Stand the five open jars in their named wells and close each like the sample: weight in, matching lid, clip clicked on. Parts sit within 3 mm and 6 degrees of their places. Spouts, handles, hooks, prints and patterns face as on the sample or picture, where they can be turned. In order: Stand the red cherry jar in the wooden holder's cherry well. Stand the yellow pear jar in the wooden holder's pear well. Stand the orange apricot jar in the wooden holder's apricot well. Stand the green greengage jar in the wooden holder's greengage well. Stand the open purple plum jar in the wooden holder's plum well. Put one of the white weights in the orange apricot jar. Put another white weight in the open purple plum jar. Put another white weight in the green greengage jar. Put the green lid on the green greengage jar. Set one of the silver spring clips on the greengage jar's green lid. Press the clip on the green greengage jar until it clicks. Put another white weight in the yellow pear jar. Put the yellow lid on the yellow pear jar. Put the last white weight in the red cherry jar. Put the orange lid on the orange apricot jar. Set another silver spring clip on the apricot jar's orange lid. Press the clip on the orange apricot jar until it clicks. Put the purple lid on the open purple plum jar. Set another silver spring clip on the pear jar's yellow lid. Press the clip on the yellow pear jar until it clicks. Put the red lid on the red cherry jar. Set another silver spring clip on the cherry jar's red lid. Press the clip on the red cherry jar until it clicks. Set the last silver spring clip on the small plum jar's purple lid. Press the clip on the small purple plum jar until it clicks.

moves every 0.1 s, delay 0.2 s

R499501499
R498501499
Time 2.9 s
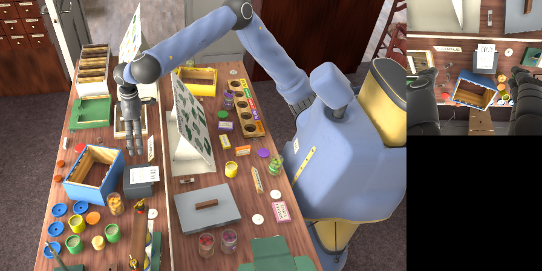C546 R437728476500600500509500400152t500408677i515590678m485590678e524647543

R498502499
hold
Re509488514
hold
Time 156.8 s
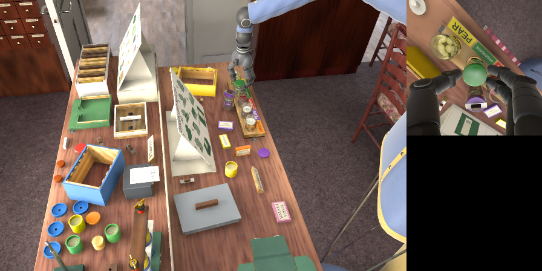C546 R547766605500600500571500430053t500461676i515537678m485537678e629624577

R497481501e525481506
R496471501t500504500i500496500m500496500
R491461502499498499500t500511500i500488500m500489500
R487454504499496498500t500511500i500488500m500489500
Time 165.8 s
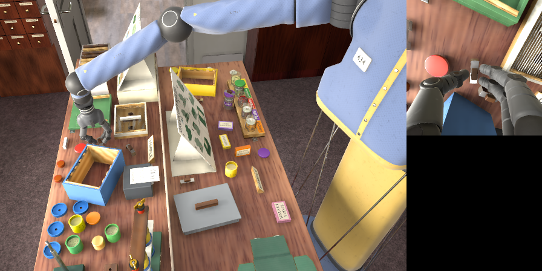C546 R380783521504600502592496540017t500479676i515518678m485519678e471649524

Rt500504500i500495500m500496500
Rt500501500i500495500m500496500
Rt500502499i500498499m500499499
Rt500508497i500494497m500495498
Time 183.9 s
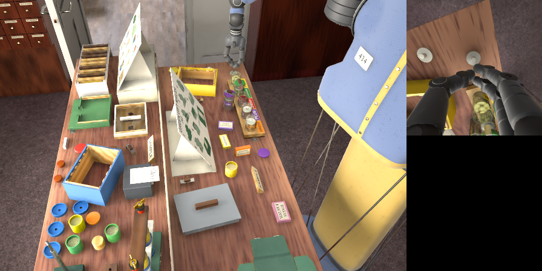C546 R544773654501600496597498475000t500491676i515507678m485507678e628628638

R500502507t500493500i500509500m500509500
R500508507t500491501i500512501m500512501
R499513504i500510501m500510501
R499512501
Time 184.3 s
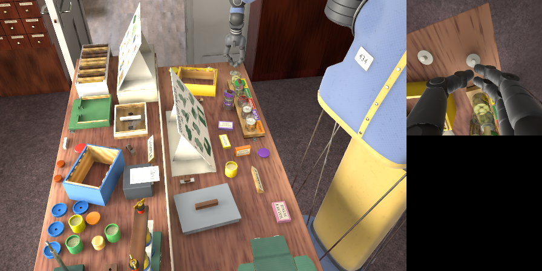C546 R544774657501600496597498475005t500485676i515513678m485513678e627628638

R500509499t500498500e514508497
Re516506497
hold
hold
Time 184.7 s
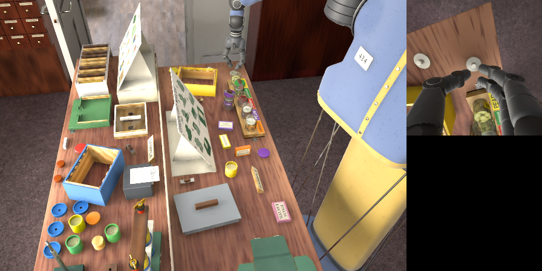C546 R544778658501600496597498475015t500481677i515518678m485518679e627631638

hold
hold
R498506499
R499513499
R499518498
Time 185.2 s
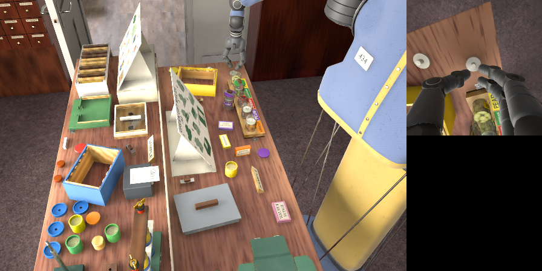C546 R544778658501600496597498475015t500481677i515518678m485518679e626631638

R500520498
R499516498
R499510499e513509497
R500505499e515506497
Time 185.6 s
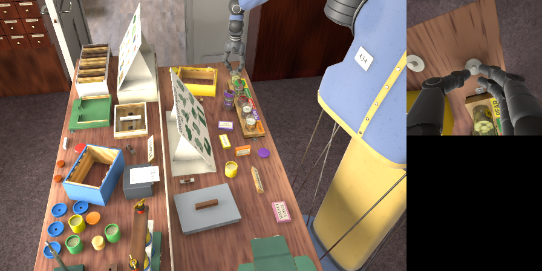C546 R544786657501600496597498475015t500481677i515518678m485518679e623634638

hold
hold
hold
R499501499t500501500i500502501
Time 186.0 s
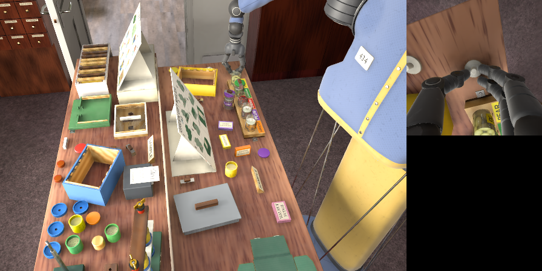C546 R544787657501600496597498475015t500480677i515517677m485518679e623635638

Ri500498501m500495500
Ri500496501m500494500
R500500498m500494500
R500501498i500496500m500493499
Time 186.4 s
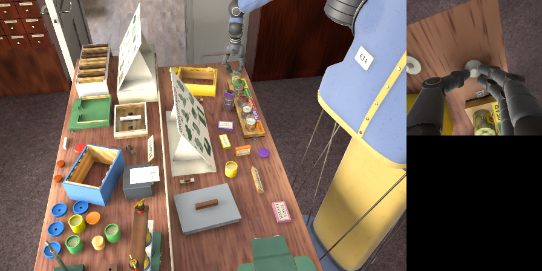C546 R544787658501600496597498475013t500480677i515515678m485515679e623635638

Ri500495500m500493499
hold
Rt500504498i500499499m500499499
Rt500506498i500499499m500500499
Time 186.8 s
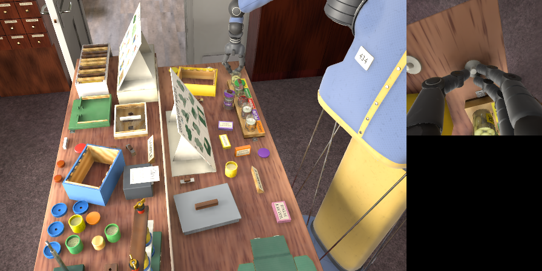C546 R544786657501600496597498475008t500479677i515511678m485507678e623635638

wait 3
R500500498500501500500
hold
hold
Rt500503499
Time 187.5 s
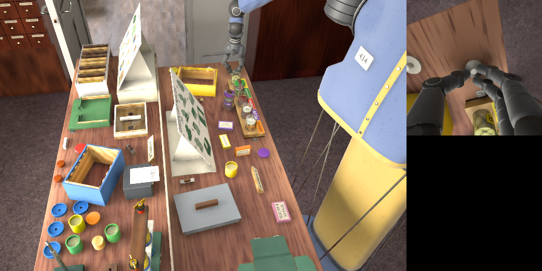C546 R544786657500600496597499474007t500481677i515513678m485507677e624635638

hold
hold
R499500499
hold
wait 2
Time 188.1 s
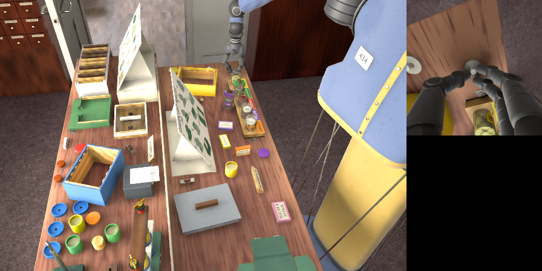C546 R544786657500600496597499474005t500482676i515512678m485507677e624635638

hold
R499495499
R499487498
R499476494e521487499
R499466489t500501500e527485498
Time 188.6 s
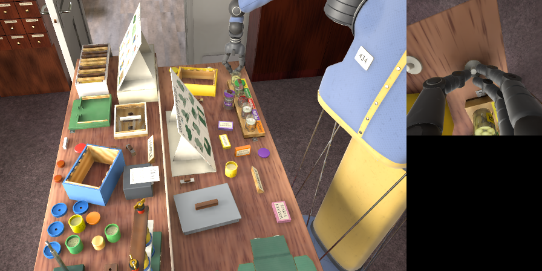C546 R544785657500600496597499474004t500483676i515512678m485507677e625633638

R499461479t500502501i500498501m500499501e530484497
R498473481t500503501i500497501e524489497
Rt500504501i500496501
Rt500505500i500497500
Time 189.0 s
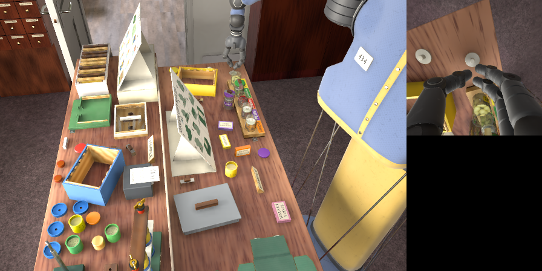C546 R544771652500600496597499474001t500485676i515510678m485507678e630627637

R498501499t500505500
Rt500503499i500497499m500498500
Rt500503498i500496498m500497499
R500501500t500500499i500499499m500499499
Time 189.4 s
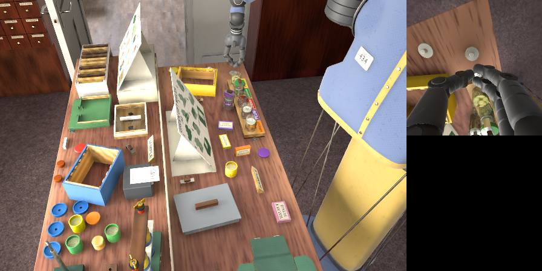C546 R544770651501600496597498474000t500490677i515507678m485506678e630627638

R499502504t500495500i500506500m500506500
R498506509t500491501i500512501m500512501
R498509514t500491501i500512501m500512501
R498513512
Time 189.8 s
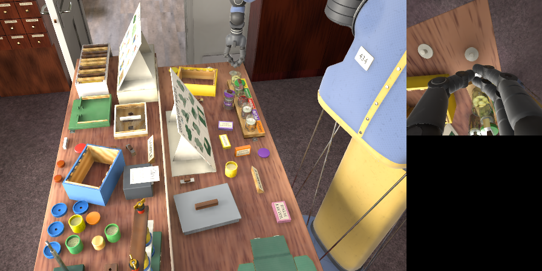C546 R544771653500600496597499474000t500488676i515508677m485508678e629627638

R499515507e508510498
R499513502i500501500
R500509499
R499505498
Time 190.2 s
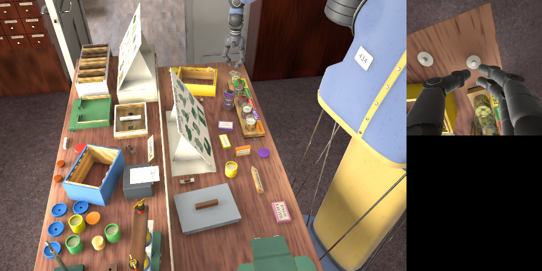C546 R543776657501600496597498474015t500481677i515518678m485518678e626630638

hold
hold
hold
hold
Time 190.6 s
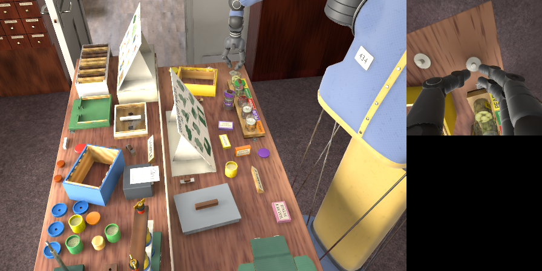C546 R543778657500600496597498474015t500481677i515518678m485518678e626630638

R499506498
R499512498
R499518498
R500520499e507511498
R499516499e508510498
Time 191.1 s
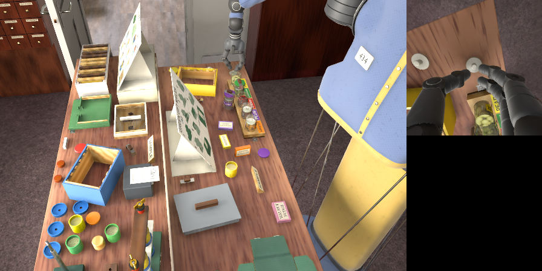C546 R543782657501600496597498474015t500481677i515518678m485518678e624632638

R500510498e510508498
R500505498
hold
hold
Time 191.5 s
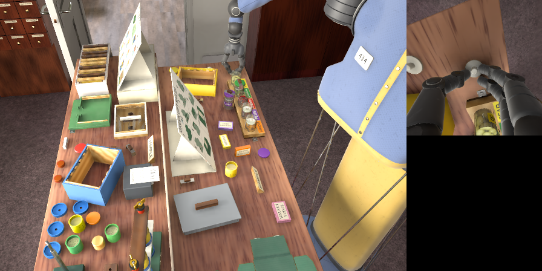C546 R543787657501600496597498474015t500480677i515517678m485518678e623635638

R499502499
Rt500501499
R499501499i500502501
Ri500497501m500495500
Ri500496501m500494500
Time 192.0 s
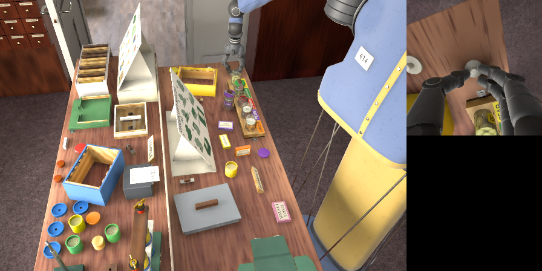C546 R543787657501600496597498474015t500480677i515517678m485518678e623635638

hold
Ri500495500m500494499
R499501498t500500501i500495500m500494500
Ri500498500m500495500
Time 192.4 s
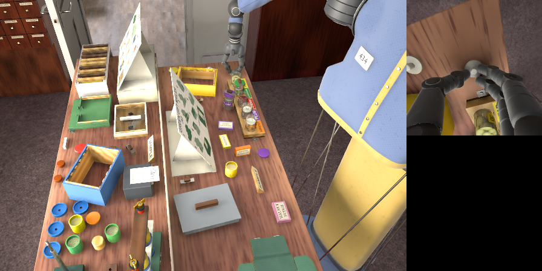C546 R543787657501600496597498474011t500480676i515514678m485513678e623635638

Rt500503499i500499499m500499499
R500501499t500505498i500499499
hold
Ri500498499
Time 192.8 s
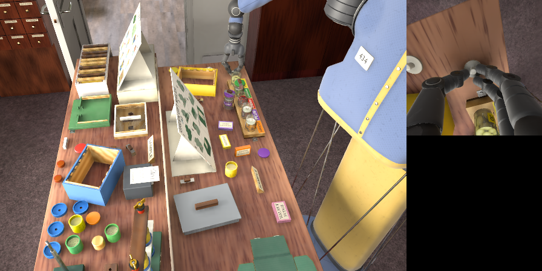C546 R543787657501600496597498474008t500479677i515512678m485508678e623635638

hold
Rt500504499i500497499m500499500
Rt500503499
hold
hold
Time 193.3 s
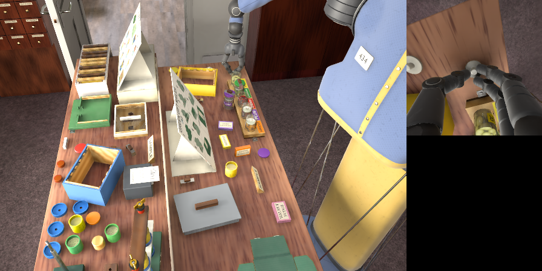C546 R543787657500600496597499474007t500481677i515513678m485508677e623635638

R499500499
hold
hold
hold
R499496498
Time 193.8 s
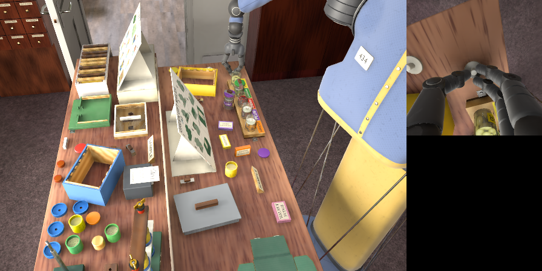C546 R543786657500600496597499474005t500482676i515511677m485508677e623635638

R499490498
R499481496e518493499
R499473493t500501500i500499500e524490498
R499468486t500501501i500499501m500499501e526485498
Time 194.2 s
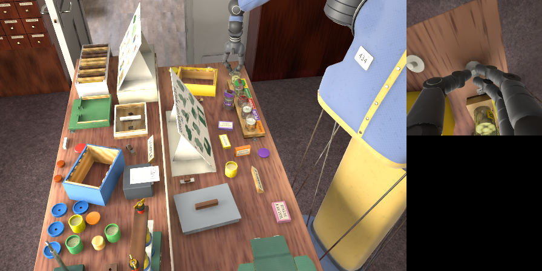C546 R543782657501600496597498474003t500483676i515510677m485508677e625632638

R500478487t500503501i500497501e521489498
R499492493t500504501e516496498
Rt500505500e513501498
Rt500505500
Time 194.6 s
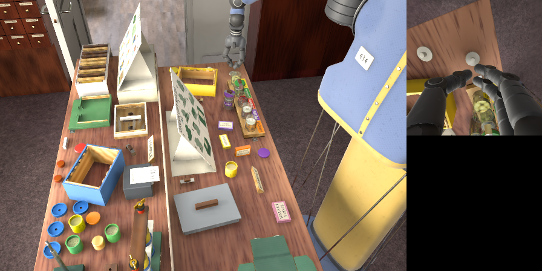C546 R544773653500600496597499474000t500486677i515508678m485507678e628628638

Rt500502499m500498499
R499500499t500503498i500496499m500497499
R500499499i500497499
R500500503t500499500i500502500m500502500
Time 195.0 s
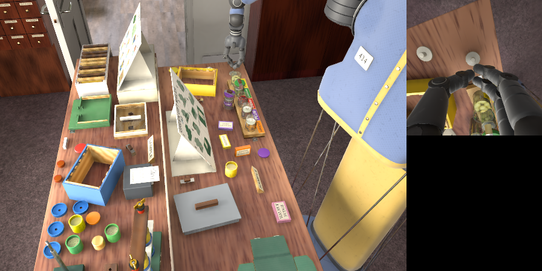C546 R543773653501600496597498474000t500490676i515506678m485506678e628628638

R500502506t500493501i500509501m500509501
R500508506t500491501i500512501m500512501
R500512503
R500512500
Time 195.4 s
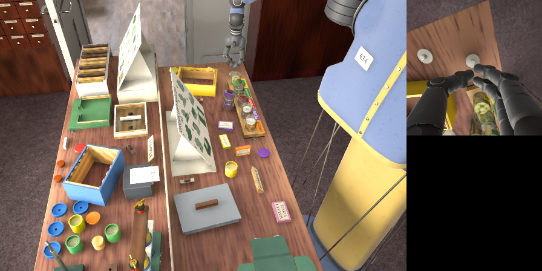C546 R544774656500600496597498474005t500485676i515512678m485512678e627628638

R499508499e511505498
R499504499e512505498
Re513503498
hold
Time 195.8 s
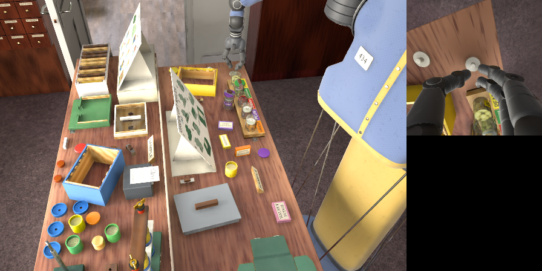C546 R544778656501600496597498474013t500481676i515517679m485517678e626630638

hold
hold
R499506498
R499512498
R499518498e507510498
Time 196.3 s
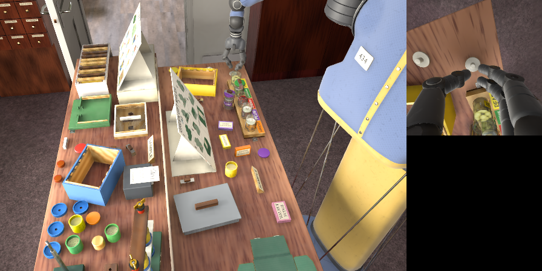C546 R544779656501600496597498474013t500481676i515517679m485517678e626630638

R499520498e506512498
R500516499e508510498
R500510498e511505498
R500505498e512503498
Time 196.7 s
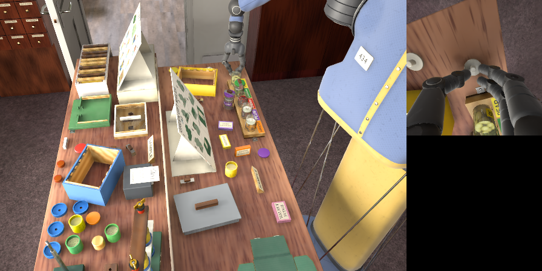C546 R544786656501600496597498474013t500481676i515517679m485517678e623634638

Re513503498
Ri500501500
Rt500499501
hold
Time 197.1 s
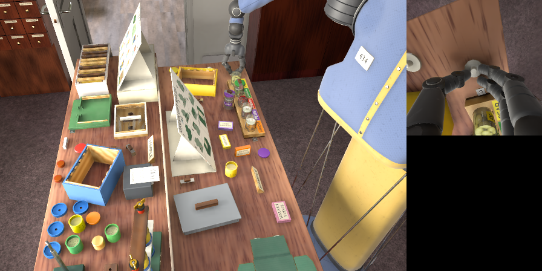C546 R544787656500600496597499474012t500482676i515517678m485517678e624635638

R500502499t500498501
R500501499t500502501i500496500m500495500
Rt500504500i500495500m500494499
Rt500505500i500495500m500494499
Rt500505500i500499500m500494500
Rt500499500
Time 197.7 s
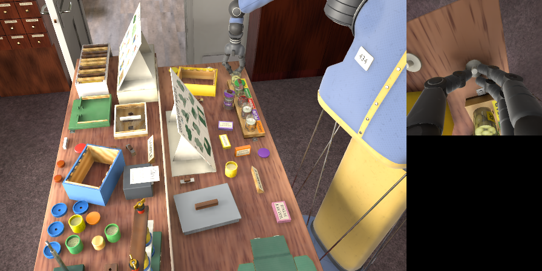C546 R544786656500600496597499474006t500485677i515515678m485512678e624635638

Rt500501500i500498499m500499500
Rt500503499i500495499m500500499
Rt500505499i500495499m500499499
hold
hold
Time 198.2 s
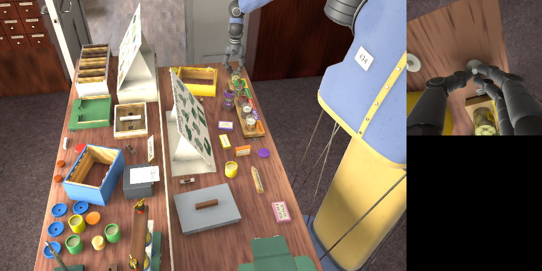C546 R544786656500600496597499474003t500486677i515515679m485509678e624635638

Ri500495498
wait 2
R500496499
R500489498
R500476495e521487499
R499465490e527485498
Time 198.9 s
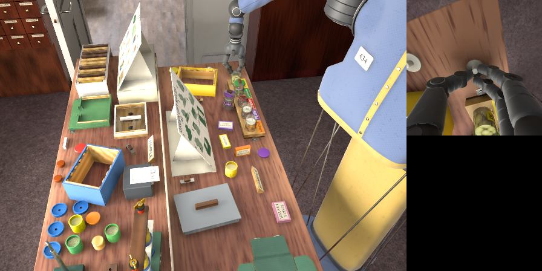C546 R544785656500600496597499474002t500487677i515515679m485508677e624633638

R499458480e530484497
R499455469e532482496
R499459460e530482496
R498465454e529488495
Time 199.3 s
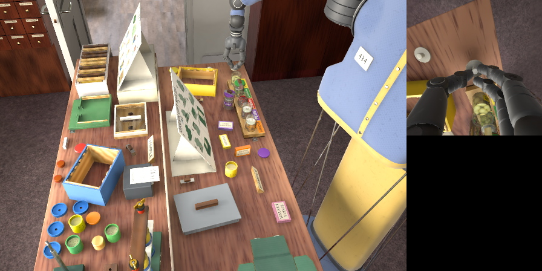C546 R544770650500600496597499474002t500487677i515515679m485508677e631626637

R498474450e526494495
R498481448e521494496
R498493454e517498497
R498501464e517504496
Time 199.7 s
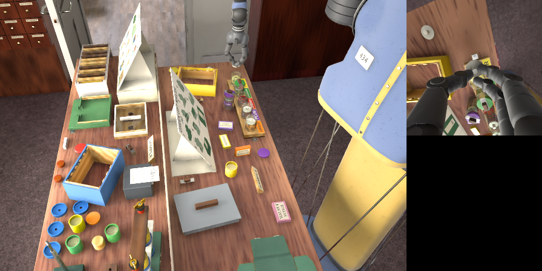C546 R544756631500600497597499474002t500487677i515515679m485508677e635622637

R498506477e517505496
R499508487
R500507495
hold
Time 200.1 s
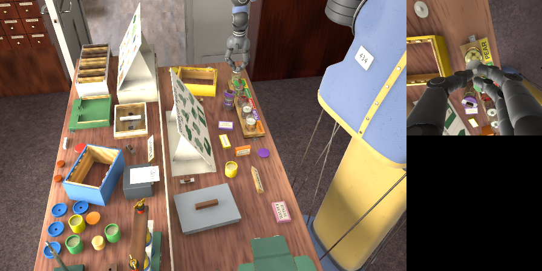C546 R543757619501600496597499474002t500487677i515515679m485508677e633624637

hold
hold
hold
R499502502
R499503506
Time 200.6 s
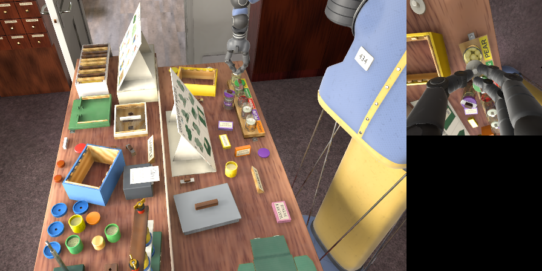C546 R543757618501600496597498474002t500487677i515515679m485508677e633624637

R499506510
R498509512
R498512508
R499513503e520505496
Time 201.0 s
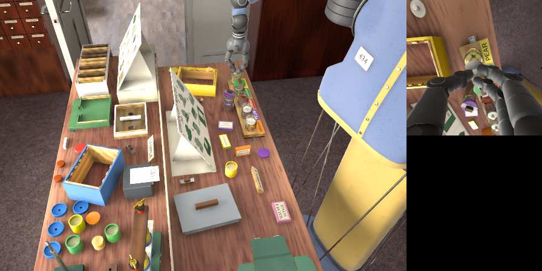C546 R543760623501600496597498474002t500487677i515515679m485508677e632624637

R499510499e520505496
R499507498e521503496
hold
hold
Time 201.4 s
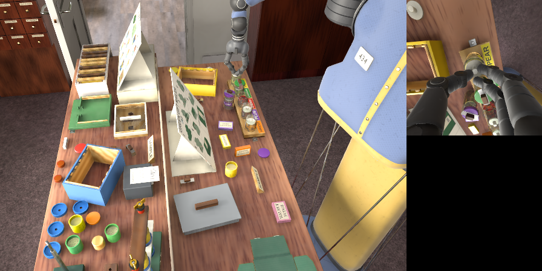C546 R543764624501600496597498474002t500487677i515515679m485508677e631626637

hold
Rt500503499i500496499
Rt500501500i500499500
Rt500499500i500501500m500501500
Rt500498500i500502500m500503500
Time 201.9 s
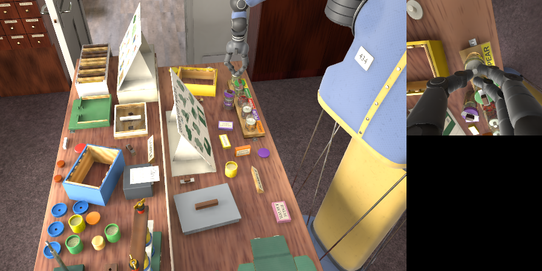C546 R543764624501600496597498474003t500487677i515515679m485508677e631626637

Rt500496500i500503500m500504500
Rt500494499i500506499m500509500
Ri500502499
Rt500497500m500506501
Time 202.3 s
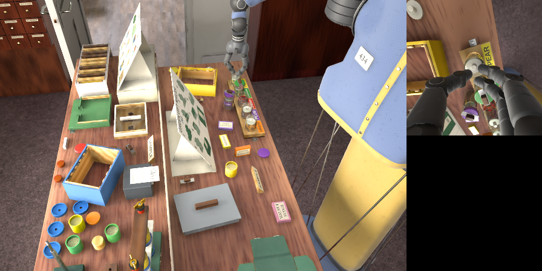C546 R543764624501600496597498474010t500483677i515519679m485512677e631626637

hold
hold
R498496499m500501500
R495490500t500496500i500503500m500505500
R485486505t500488500i500512500m500513500e513496498
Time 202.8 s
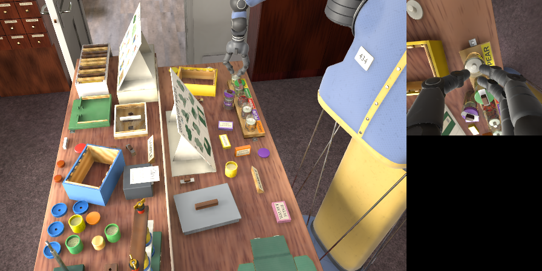C546 R543764624501600496597498474017t500480677i515520678m485518678e631626637

R472486510t500480500i500520500m500520500e502497500
R459492517t500482500i500518500m500519500e487499502
R451499521m500512500e475501503
R446504523501500500500i500505500e472505502
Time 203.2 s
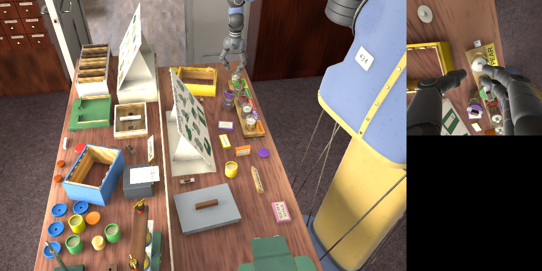C546 R535758627500600496597499474046t500465677i515534678m485533678e623624639

R447505523502500500500e470503501
R447504523e468500500
R448505522e467501499
R447504522502500501500e469502497
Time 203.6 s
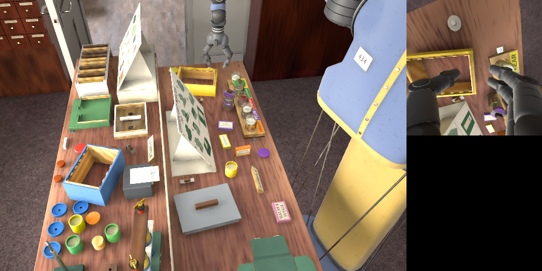C546 R514759638501600496597498474061t500457677i515541678m485541678e602625640

R446504523e464501496
R447505523e464498494
R448508522502500500500e460500492
R447508523
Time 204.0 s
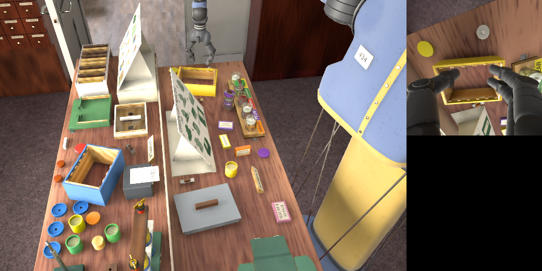C546 R492761648501600497597499474061t500457677i515541678m485541678e579625637

R449513522502500501500
R455520519502500501500
R461527517
R471530513502499501500
